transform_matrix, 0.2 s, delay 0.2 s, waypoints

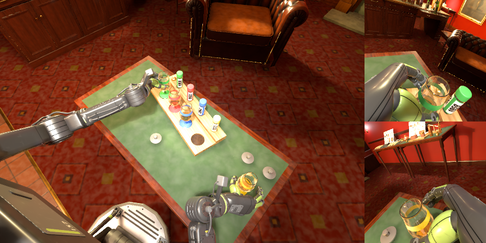R 449 -370 899, 81 -2 -58, -1 -100 1, 68, tips 15 5 125, 24 88 125, 6 89 125, -10 40 65, -22 40 59. L 701 140 911, 71 -38 -59, -46 -89 1, 47, tips 15 -12 124, 24 -74 125, 6 -76 125, -10 -43 56, -22 -42 51. Base. Camera 189 -252 1578, 47 26 -85, 50 -87 1
right matrix: 0.583 -0.012 0.812 0.449 0.002 -1.000 -0.016 -0.370 0.812 0.011 -0.583 0.899; gripper: 0.068; thumb: 0.015 0.005 0.125; index: 0.024 0.088 0.125; middle: 0.006 0.089 0.125; ring: -0.010 0.040 0.065; little: -0.022 0.040 0.059
left matrix: 0.527 -0.462 0.713 0.701 -0.266 -0.887 -0.378 0.140 0.807 0.010 -0.591 0.911; gripper: 0.047; thumb: 0.015 -0.012 0.124; index: 0.024 -0.074 0.125; middle: 0.006 -0.076 0.125; ring: -0.010 -0.043 0.056; little: -0.022 -0.042 0.051
base: 0.000 0.000 0.000

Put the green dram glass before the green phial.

right matrix: 0.582 -0.002 0.814 0.458 0.000 -1.000 -0.003 -0.369 0.814 0.002 -0.582 0.891; gripper: 0.070; thumb: 0.015 0.004 0.125; index: 0.024 0.090 0.125; middle: 0.006 0.090 0.125; ring: -0.010 0.040 0.067; little: -0.021 0.040 0.058
left matrix: 0.529 -0.451 0.718 0.701 -0.257 -0.892 -0.371 0.140 0.809 0.012 -0.588 0.903; gripper: 0.033; thumb: 0.018 -0.031 0.122; index: 0.023 -0.064 0.124; middle: 0.006 -0.066 0.123; ring: -0.010 -0.044 0.055; little: -0.021 -0.042 0.051
